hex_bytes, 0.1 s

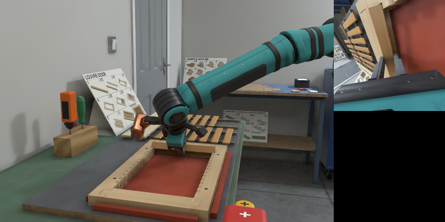R 50 329 1028, 18 73 66, -19 69 -70, 25. Camera 387, 0 20 98, 100 0 0

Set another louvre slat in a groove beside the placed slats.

80082380A800800800FFF
